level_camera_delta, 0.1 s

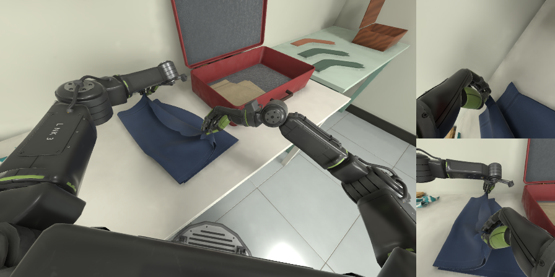R -6 390 341, -67 69 -27, -51 -15 85, 0, tips 12 43 123, 19 58 125, 3 57 124, -13 53 122, -27 54 109. L -294 430 613, -50 86 -9, 56 24 -80, 0, tips 16 -51 119, 22 -56 124, 4 -55 124, -12 -53 122, -27 -55 110. Base. Head 9 52. Camera 498, 0 79 62, 100 0 0

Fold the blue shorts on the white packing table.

R512515512497499511500t507530483i501480491m501491496r500499499l500500500 L500504503499498508500t503480488i498515493m500508496r500500500l500500500 B500500500
